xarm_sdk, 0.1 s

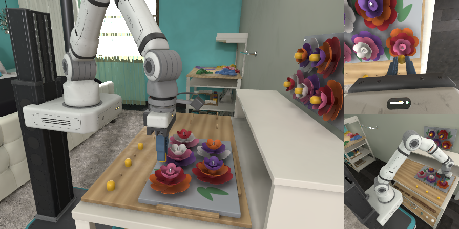R 543 -346 879, -1 1 -100, -3 -100 -1, 19. Base. Camera 647 -823 1148, -16 94 -32, 99 17 1
arm.set_servo_cartesian([542.5, -345.5, 878.7, -179.6, 0.7, -1.9])
arm.set_gripper_position(150)
base.move(0.0, 0.0, 0.0)

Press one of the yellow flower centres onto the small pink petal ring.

arm.set_servo_cartesian([563.3, -351.3, 867.6, -180.0, -0.3, -1.9])
arm.set_gripper_position(69)
